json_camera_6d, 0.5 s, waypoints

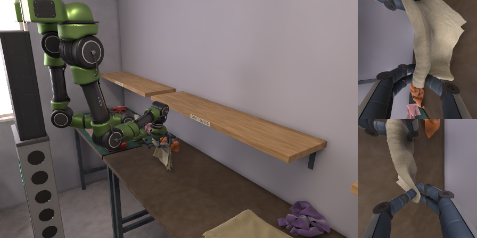R -65 146 1570, 38 67 64, 71 -65 27, 0, tips 0 -10 143, 12 3 145, -12 4 144. L -130 140 1676, 80 32 50, -39 92 4, 0, tips 0 7 143, 12 -9 146, -12 -9 145. Base. Camera 1607, 0 -94 -33
{"right": {"position": [-0.065, 0.146, 1.570], "rotation": [-0.596, -0.348, 0.724, 0.708, -0.653, 0.268], "gripper": 0.000, "thumb": [0.000, -0.010, 0.143], "index": [0.012, 0.003, 0.145], "middle": [-0.012, 0.004, 0.144]}, "left": {"position": [-0.130, 0.140, 1.676], "rotation": [0.449, 0.227, -0.864, -0.391, 0.920, 0.038], "gripper": 0.000, "thumb": [0.000, 0.007, 0.143], "index": [0.012, -0.009, 0.146], "middle": [-0.012, -0.009, 0.145]}, "base": [0.000, 0.000, 0.000]}

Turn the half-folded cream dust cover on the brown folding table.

{"right": {"position": [-0.157, 0.264, 1.545], "rotation": [-0.654, -0.420, 0.629, 0.670, -0.708, 0.224], "gripper": 0.000, "thumb": [0.000, -0.003, 0.140], "index": [0.012, -0.003, 0.142], "middle": [-0.012, 0.001, 0.143]}, "left": {"position": [-0.205, 0.240, 1.658], "rotation": [0.343, 0.172, -0.924, -0.429, 0.903, 0.009], "gripper": 0.000, "thumb": [0.000, 0.000, 0.140], "index": [0.012, -0.002, 0.143], "middle": [-0.012, -0.004, 0.143]}, "base": [0.000, 0.000, 0.000]}
